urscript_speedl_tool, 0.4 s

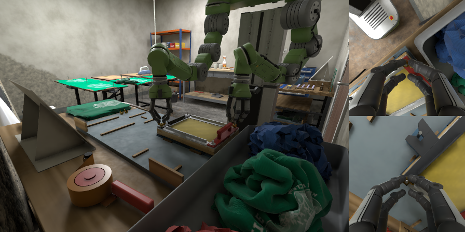R -58 254 688, 1 100 0, 100 -1 7, 3, tips 18 -9 147, 18 10 147, -18 10 147, -18 -11 147. L 256 252 669, -6 99 -8, 19 -7 -98, 3, tips 18 9 147, 18 -9 147, -18 -10 146, -18 9 147. Base. Camera 356, 0 33 94, 100 1 0

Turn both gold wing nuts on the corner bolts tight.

speedl(in_tool([0.001, -0.001, -0.002, 0.00, 0.01, -2.22]), a=5) # right
rq_move(248) # right
set_thumb([0.000, 0.000, 0.000]) # right
set_index([0.000, 0.000, 0.000]) # right
set_middle([0.000, 0.000, 0.000]) # right
set_ring([0.000, 0.000, 0.000]) # right
speedl(in_tool([0.000, -0.001, -0.001, 0.02, 0.01, -2.24]), a=5) # left
rq_move(248) # left
set_thumb([0.000, 0.000, 0.000]) # left
set_index([0.000, 0.000, 0.000]) # left
set_middle([0.000, 0.000, 0.000]) # left
set_ring([0.000, 0.000, 0.000]) # left
set_base([0.000, 0.000, 0.000])
